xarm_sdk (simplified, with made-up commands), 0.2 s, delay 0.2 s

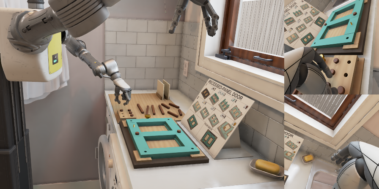R 625 -315 529, 0 0 -100, 99 -10 0, 104, tips 9 -10 133, 25 112 135, 7 113 135, -11 113 131. L 409 291 76, -1 0 -100, -79 61 1, 13, tips 16 -31 122, 18 -71 123, 7 -47 80, -11 -44 71. Base. Camera 424 -1147 560, 7 96 -28, 100 -6 5
right.set_servo_cartesian([624.9, -315.0, 528.6, -179.9, -0.1, 84.0])
right.set_gripper_position(850)
right.move_thumb(8.8, -9.9, 133.1)
right.move_index(24.9, 112.2, 134.9)
right.move_middle(6.5, 112.7, 135.3)
right.move_ring(-11.4, 113.1, 131.3)
left.set_servo_cartesian([409.1, 290.8, 76.4, 179.7, -0.1, -127.4])
left.set_gripper_position(103)
left.move_thumb(16.4, -30.5, 122.0)
left.move_index(17.7, -71.3, 123.4)
left.move_middle(7.0, -47.2, 80.2)
left.move_ring(-10.6, -43.5, 71.3)
base.move(0.0, 0.0, 0.0)

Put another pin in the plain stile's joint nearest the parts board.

right.set_servo_cartesian([626.2, -315.3, 527.8, -179.8, 0.0, 84.0])
left.set_servo_cartesian([409.0, 296.2, 59.3, 180.1, 0.1, -127.3])
left.set_gripper_position(101)
left.move_thumb(16.6, -30.5, 122.0)
left.move_index(17.3, -71.8, 123.1)
left.move_middle(7.0, -47.2, 80.3)
left.move_ring(-10.6, -43.5, 70.9)
base.move(0.0, 0.1, 0.0)
